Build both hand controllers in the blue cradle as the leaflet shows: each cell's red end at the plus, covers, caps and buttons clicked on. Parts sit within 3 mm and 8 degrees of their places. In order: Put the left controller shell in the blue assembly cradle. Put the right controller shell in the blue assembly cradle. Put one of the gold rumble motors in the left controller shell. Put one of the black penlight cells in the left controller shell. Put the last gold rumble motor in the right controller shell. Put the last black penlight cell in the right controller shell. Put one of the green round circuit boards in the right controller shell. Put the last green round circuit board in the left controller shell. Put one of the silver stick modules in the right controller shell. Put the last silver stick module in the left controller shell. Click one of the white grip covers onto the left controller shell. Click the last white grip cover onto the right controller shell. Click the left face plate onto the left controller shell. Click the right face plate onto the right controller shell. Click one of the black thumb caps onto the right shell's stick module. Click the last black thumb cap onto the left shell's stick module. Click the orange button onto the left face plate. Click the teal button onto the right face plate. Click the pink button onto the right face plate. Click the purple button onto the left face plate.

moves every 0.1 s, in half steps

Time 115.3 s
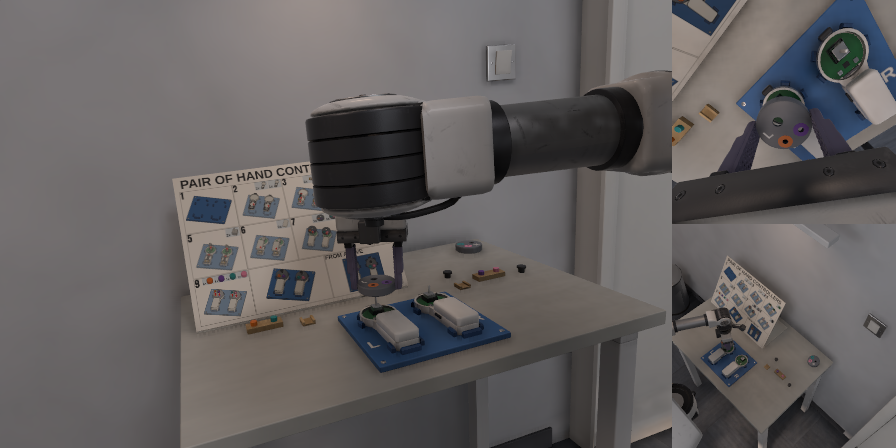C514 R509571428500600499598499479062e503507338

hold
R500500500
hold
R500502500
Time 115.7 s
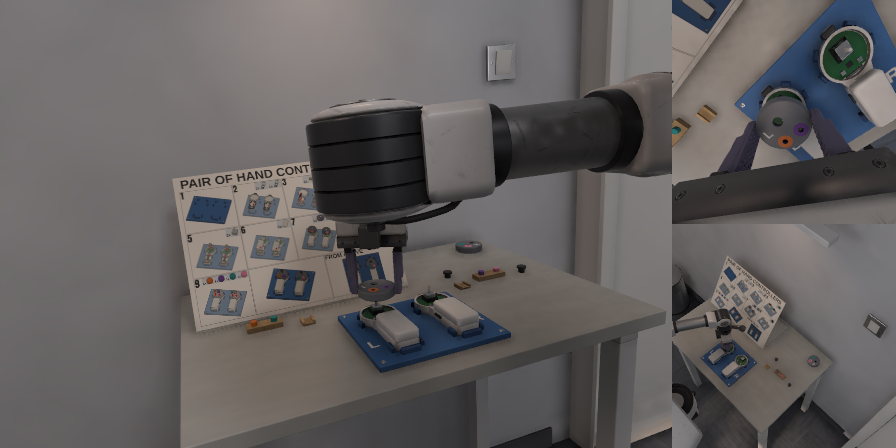C514 R509573428500600500598500479062e503507338

R499510503500502500500
R499522503
R499528503
R500526500
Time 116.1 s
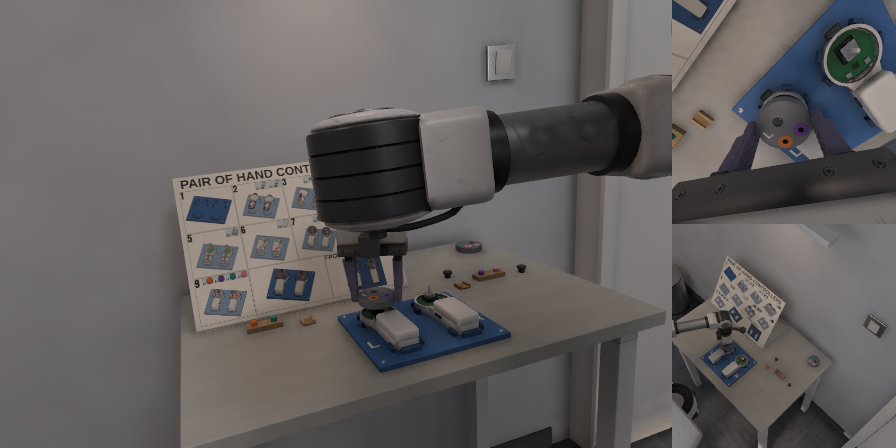C514 R509577428500600499598499478062e503509339

R501524497
R501524497
R500522500
R500518500
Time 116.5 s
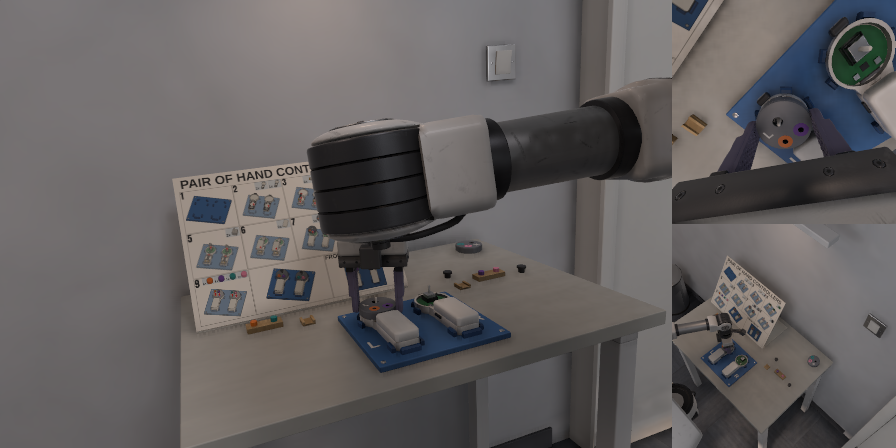C514 R509581428500600500598500478062e503511339

R500518500e501518497
R500524500e501518497
R500526500
R500524500500500500500
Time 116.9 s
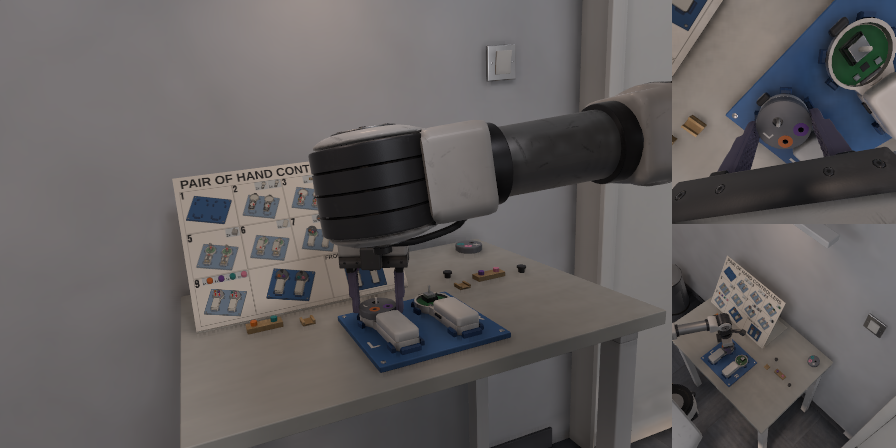C514 R509581428500600500598500478062e503513339

hold
hold
R500512500500500500510
R500504500500500500506
R500500500
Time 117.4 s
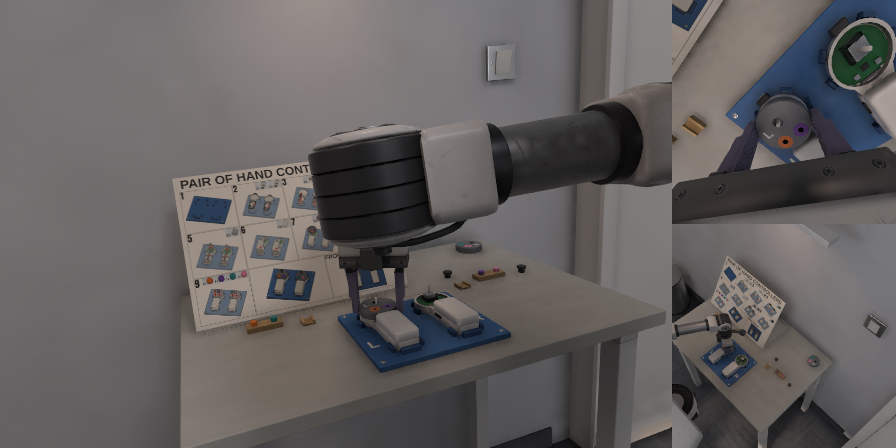C514 R509582428500600500597500478070e503513338

hold
hold
hold
hold
hold
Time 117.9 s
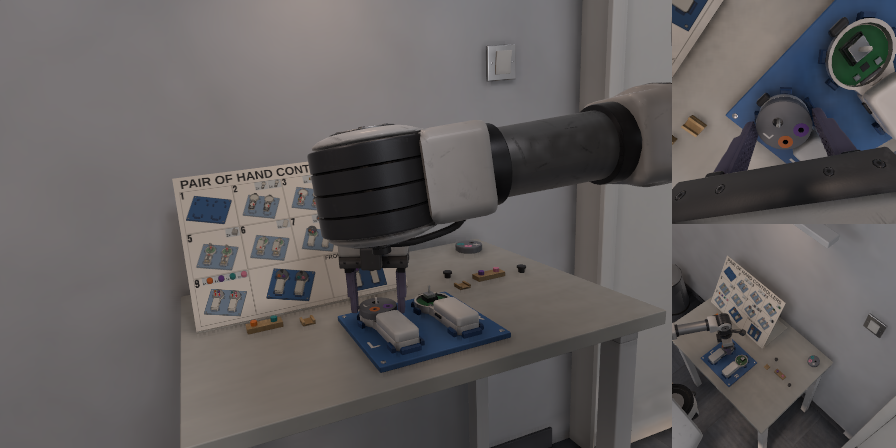C514 R509581428500600500598500478068e503512338

R500482500
R502464503
R513454518
R528460539500504500508
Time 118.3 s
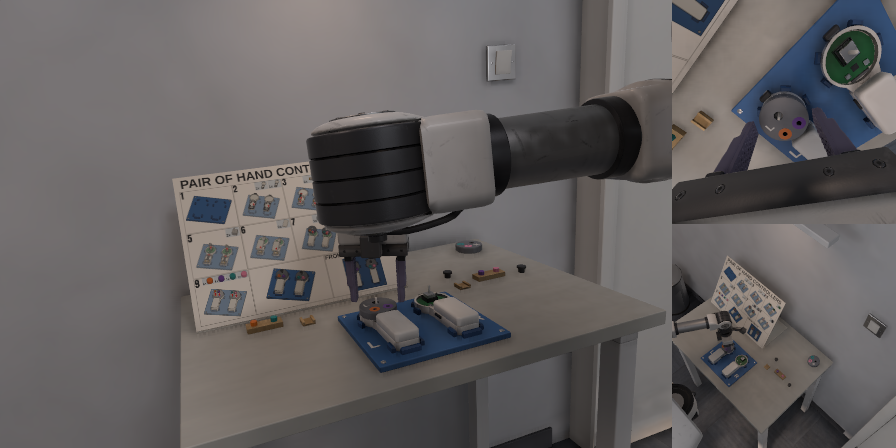C514 R510575429500600500598500478068e502509339

R548470569500506500500
R564480592500508500500
R575490606500508500500
R579496609500508500500
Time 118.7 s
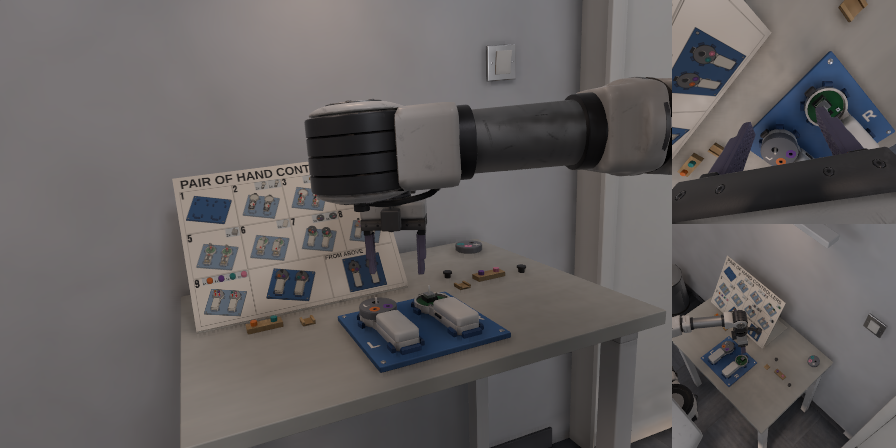C514 R522571447500600500596500473076e501507359

R579500609500508500500e520508626
R579500609502510499500e527508619
R579500609502510499500e537506620
R579498609500508500500e546502619
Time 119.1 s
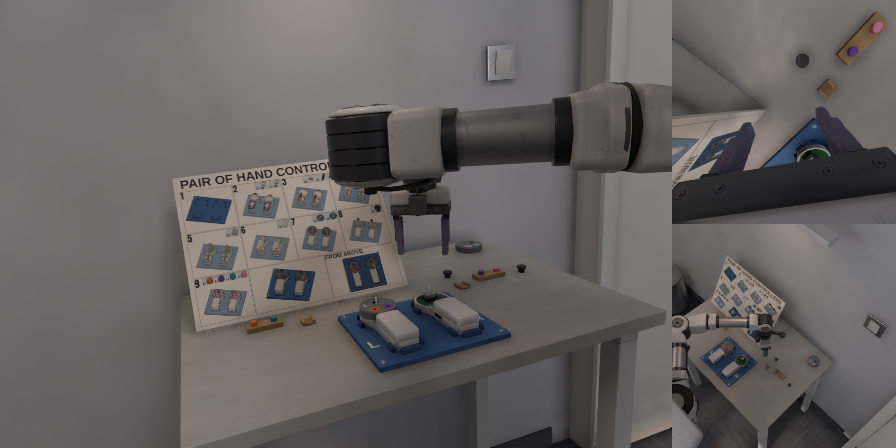C514 R538570469500600500594500467076e507508384

R579502609500508500500
R578500610503510501500
R576500608503510501500
R576500608500508500500
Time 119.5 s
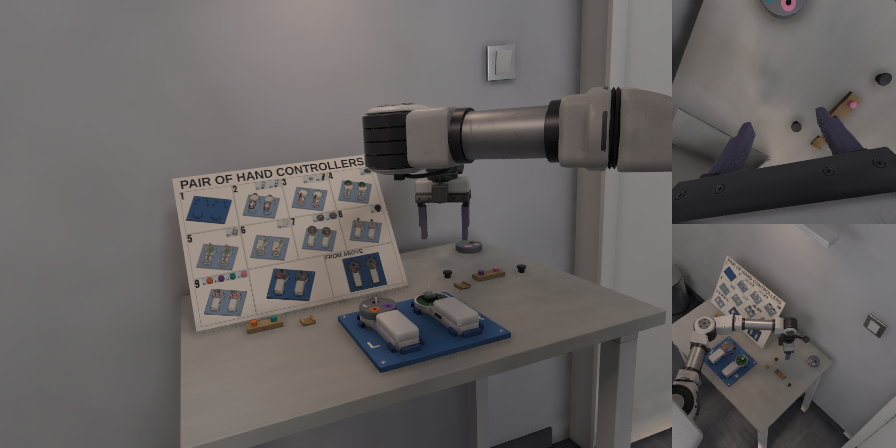C514 R554570492500600500592500461076e520508408

R576508608500508500500
R575518606503508501500
R566534591503508501500
R551546574502506499500
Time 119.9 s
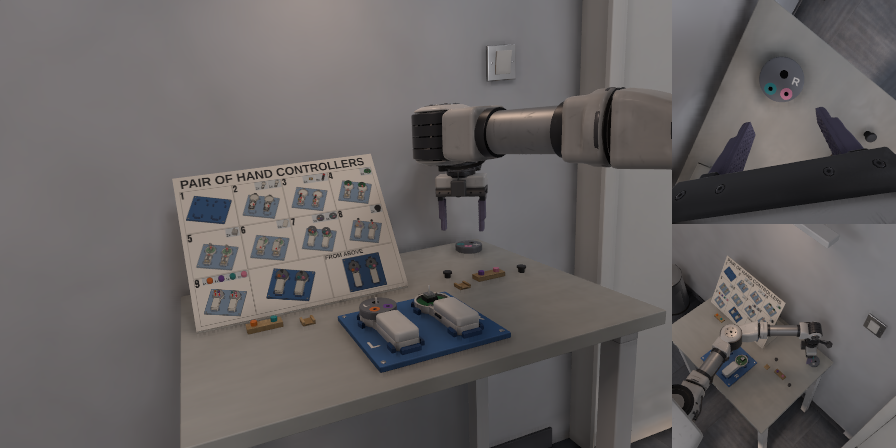C514 R570574513500600499590500456076e540510428

R528548546
R511540522501502502500
R499522505
hold
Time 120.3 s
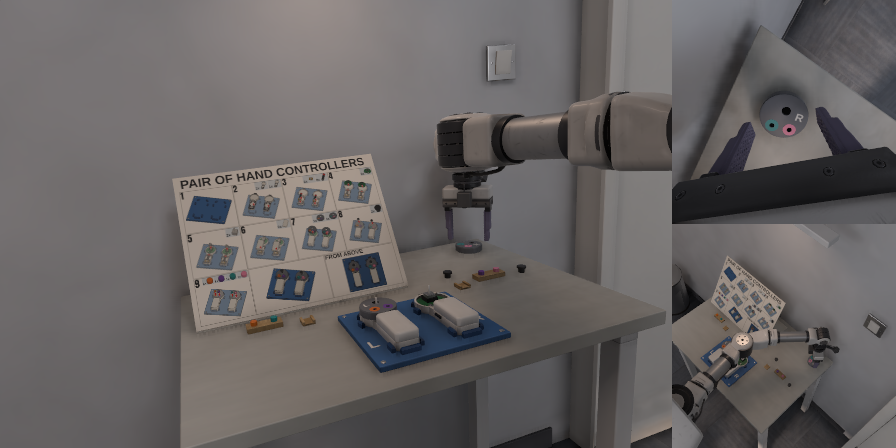C514 R574582519500600499589500454076e549514433

hold
hold
R500514500502500499500
R500526500
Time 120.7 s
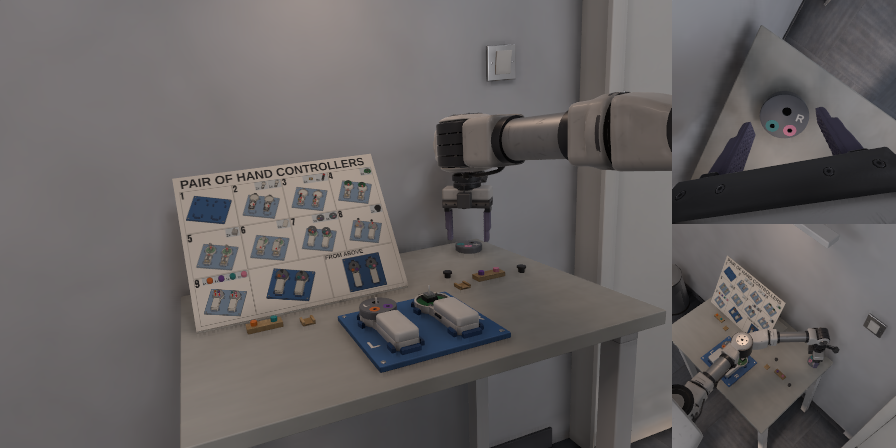C514 R574582519500600500589500454076e549515433

R499528498
R500520500
R500512500
hold
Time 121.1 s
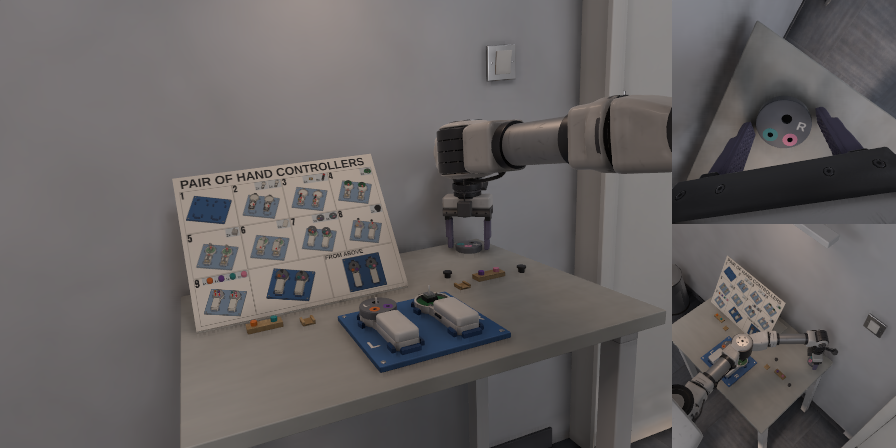C514 R574587519500600500589500454076e549517433

hold
R500500500500502500476
hold
hold
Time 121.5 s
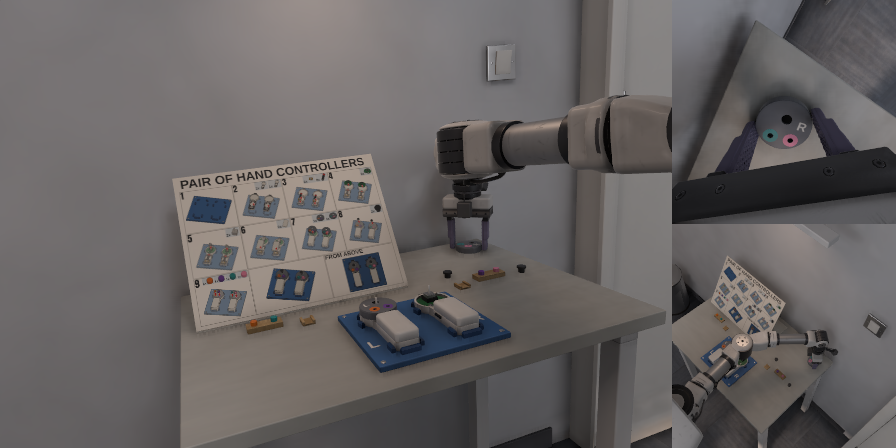C514 R574587519500600500588500453063e549517433

hold
hold
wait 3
R499478498500498500500
R496452493500496500500
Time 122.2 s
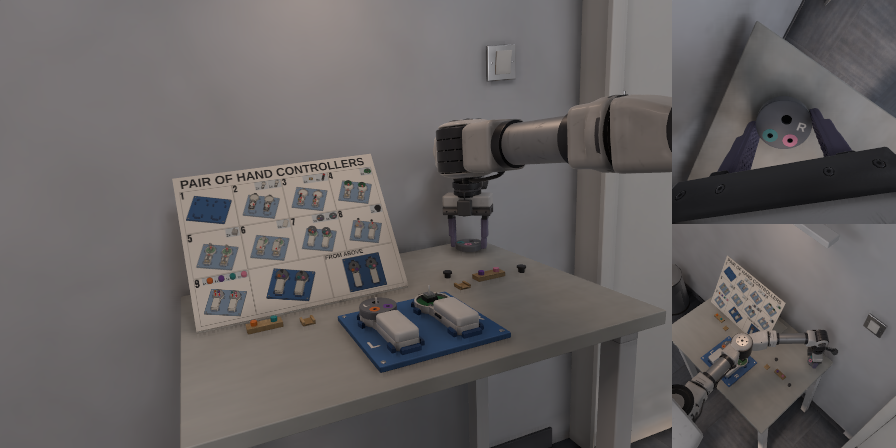C514 R574585519500600500589500454062e549516432

R486424473500488500500
R474414448500478500500
R458426418500462500500
R447448392499452498500
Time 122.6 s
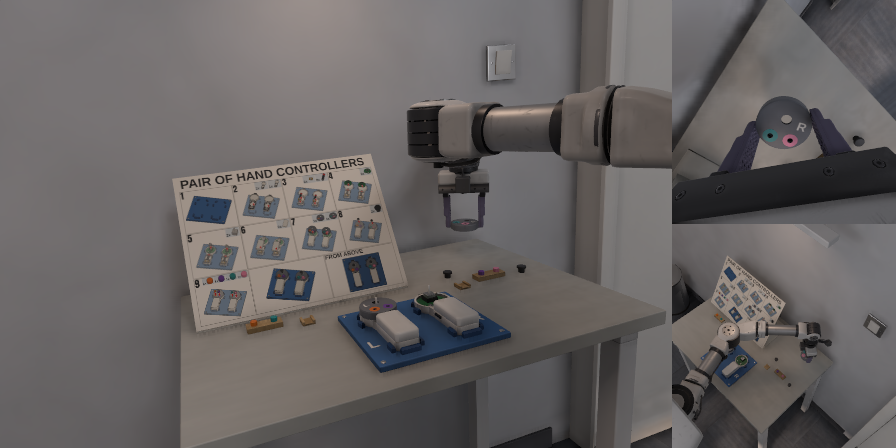C514 R568569506499600501596501472062e536508424

R439474375499444498500
R437490372497442499500
R438498369497442499500
R438500369497442499500
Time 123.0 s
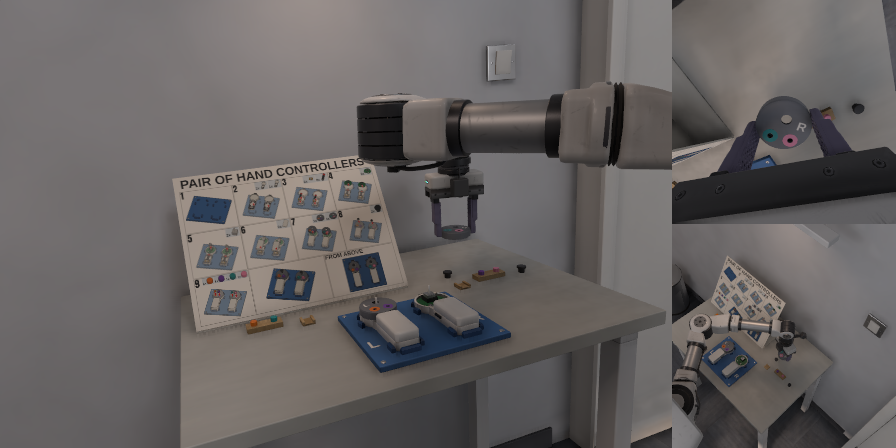C514 R555567480500600501599500512062e516505402

R436502370499440498500
R436502370499440498500e445504370
R436504370497440499500
R440506373497442499500
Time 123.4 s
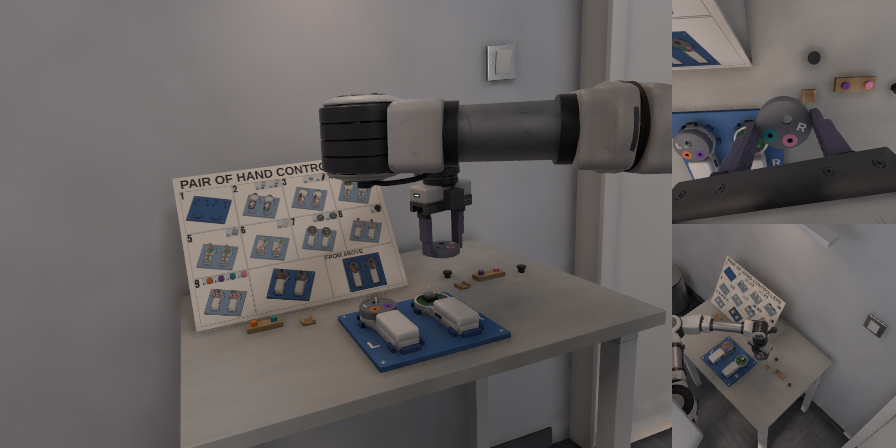C514 R542567454500600500586500552062e504505375

R445514386497448499500
R454520404500456500500
R468526435500470500500
R483528464497484499500
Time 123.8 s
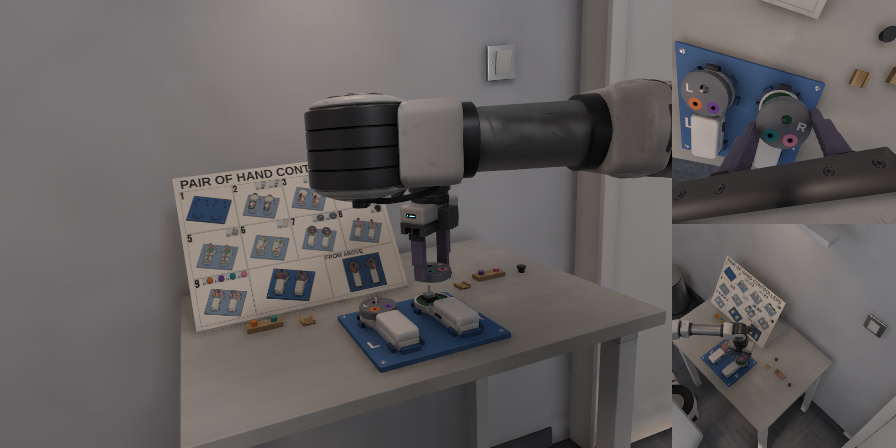C514 R534571437500600501569499573062e501506353

R493518485497494499500
hold
hold
hold
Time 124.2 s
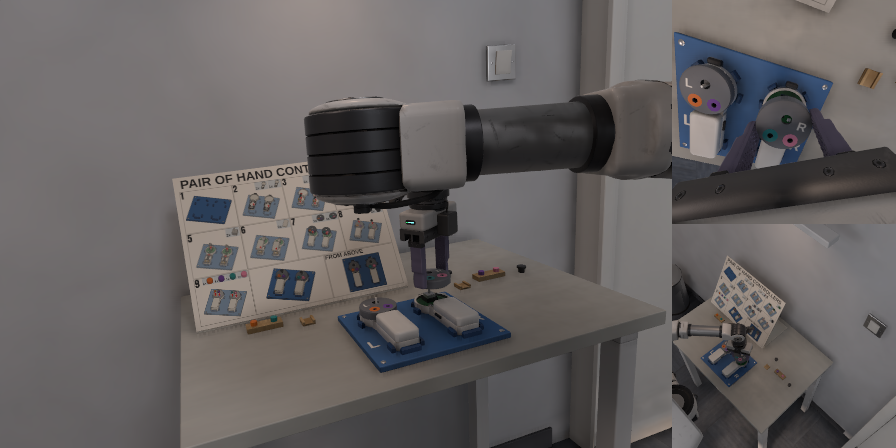C514 R534573435500600500568500574062e501506351

R499512503
R499522503501500502500
R501528502
R500526500
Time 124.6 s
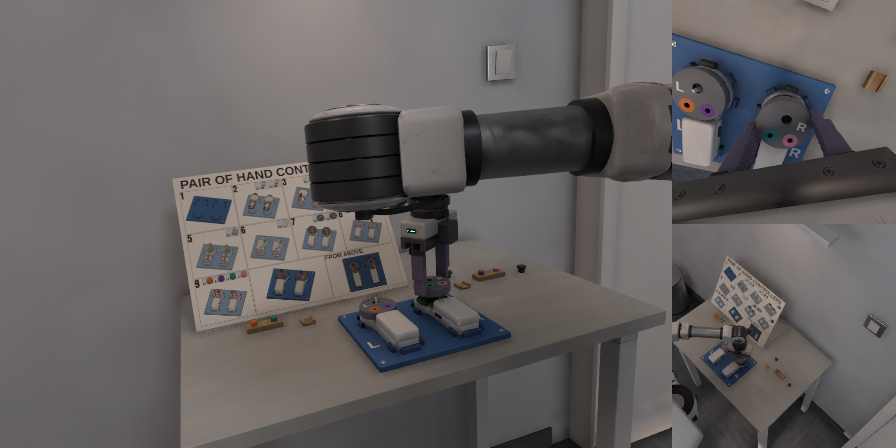C514 R534577436500600500568500574062e501508352

R500526500
R500524500
R502520499
R499518498
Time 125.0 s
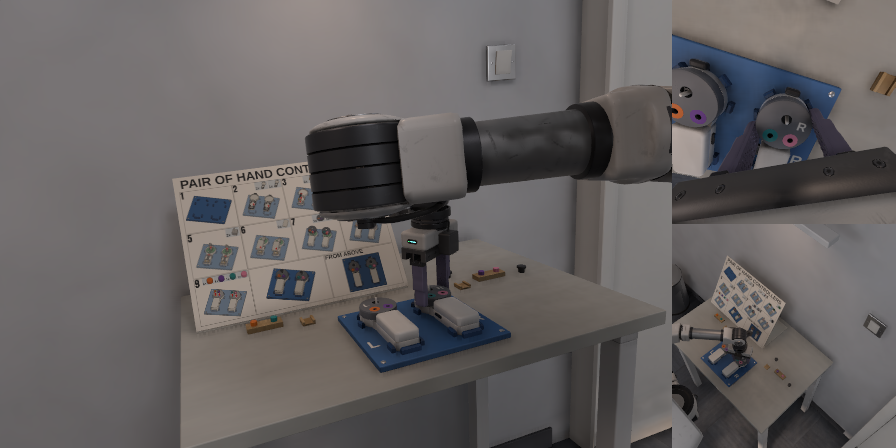C514 R534581436500600500568500574062e501510352

R499520498
R499526498498500501500
R500528500
hold
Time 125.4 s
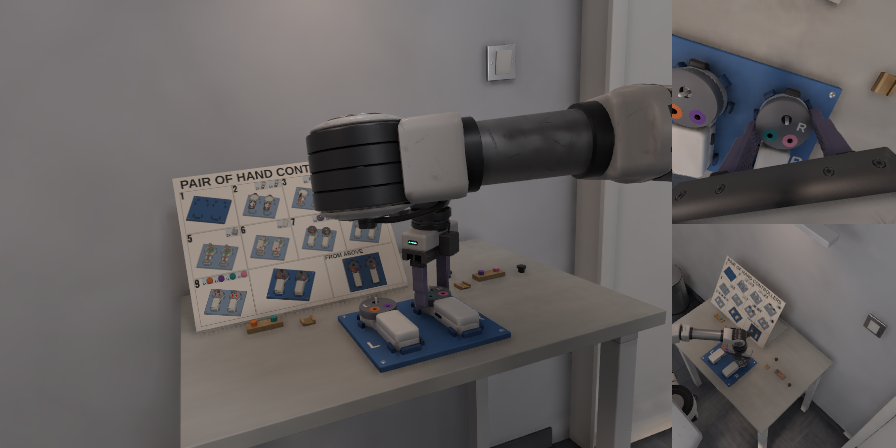C514 R534581436499600500567500574062e501510352

hold
R500514500499500498510
R500506500499500498506
R500504500
hold
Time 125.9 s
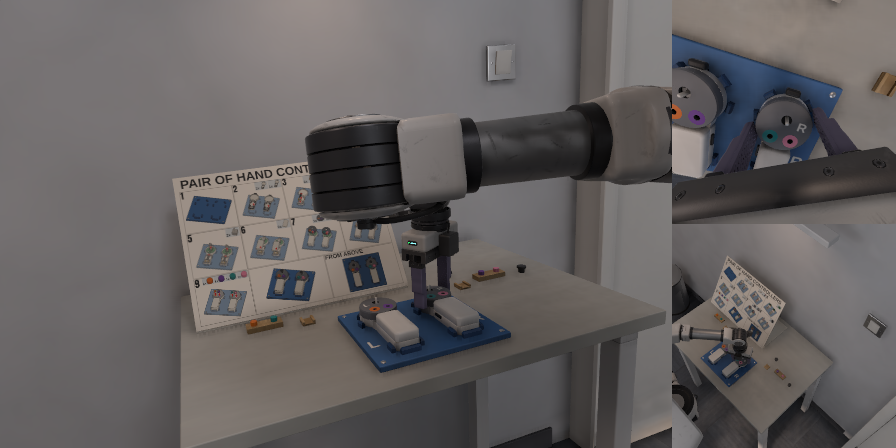C514 R534582436500600500567500574072e501511352

hold
hold
hold
hold
R500480500
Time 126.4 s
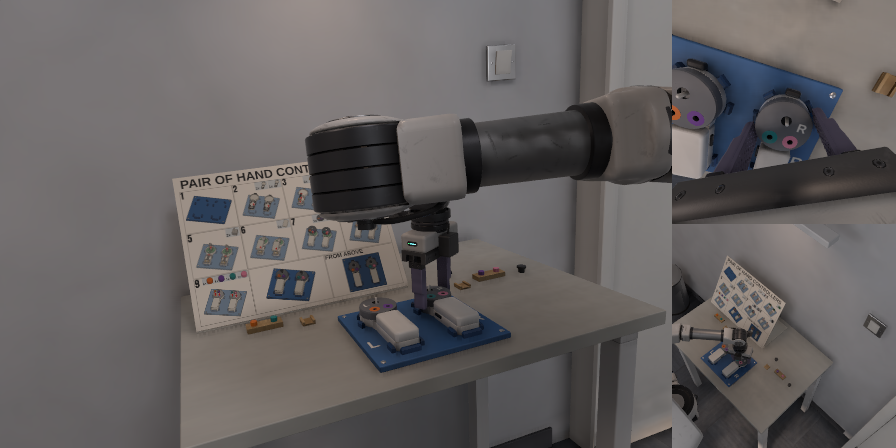C514 R534582436500600500567500574068e501511352

R501462502e500488500
R510458520500502500500
R519466543500506500463
R531478579500510500500
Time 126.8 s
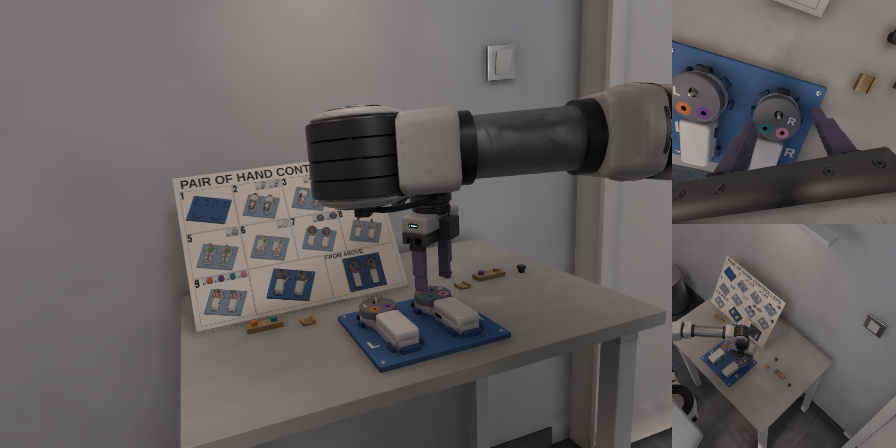C514 R536574440500600500569500573068e501508357

R543488607500512500500
R551498623500512500500
R552506625502514499500
R546524612502512499500
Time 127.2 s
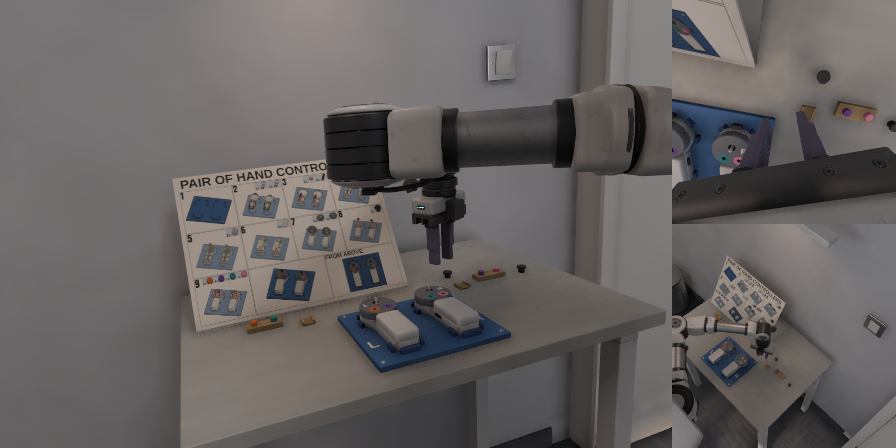C514 R545573463500600500575500566031e506508382

R537540592502510499500
R522546557500506500500
R511542526
R501526506
